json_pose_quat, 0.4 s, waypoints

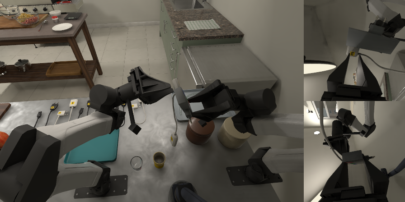R 192 -24 285, -18 93 32, -97 -10 -23, 43. L 211 41 353, 4 -92 40, 27 -37 -89, 25. Camera -93 99 640, 67 -3 -74, -7 -100 -3
{"right": {"position": [0.192, -0.024, 0.285], "rotation": [0.592, -0.490, 0.313, 0.558], "gripper": 0.043}, "left": {"position": [0.211, 0.041, 0.353], "rotation": [0.126, 0.059, 0.547, -0.826], "gripper": 0.025}}

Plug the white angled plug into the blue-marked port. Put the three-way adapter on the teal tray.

{"right": {"rotation": [0.595, -0.486, 0.315, 0.557], "gripper": 0.034}, "left": {"position": [0.234, 0.046, 0.365], "rotation": [0.119, 0.068, 0.554, -0.821], "gripper": 0.015}}
